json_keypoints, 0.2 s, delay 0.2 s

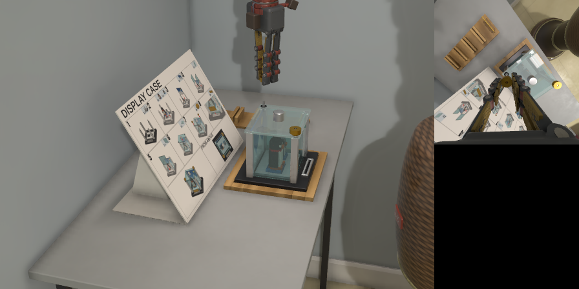R 484 -330 239, -1 -1 -100, -60 80 0, 25. Base. Camera 527 1096 794, 5 -88 -47, -100 -4 -3
{"arm": {"points": [484.9, -329.1, 359.4, 497.8, -348.0, 239.4, 470.7, -311.8, 239.4]}, "base": [0.0, 0.0, 0.000]}

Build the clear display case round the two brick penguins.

{"arm": {"points": [486.8, -328.9, 326.2, 498.5, -343.8, 206.2, 475.3, -314.1, 206.2]}, "base": [0.1, -0.3, 0.000]}
